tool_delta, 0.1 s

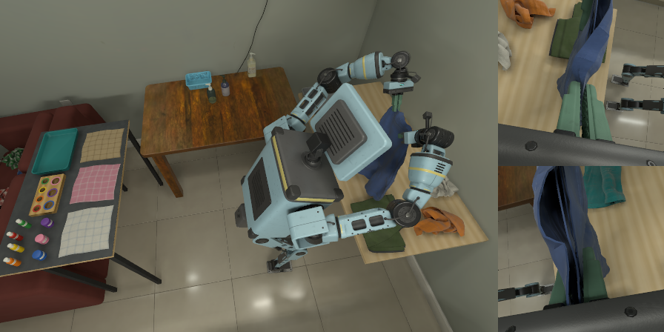R 656 929 761, -9 74 67, 99 -1 14, 7. L 639 874 874, 8 82 -56, -99 0 -14, 5. Base. Camera 2207, -3 83 55, 100 4 0

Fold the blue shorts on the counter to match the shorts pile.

R501499500500500500499 L499501499500500500495 B500531500
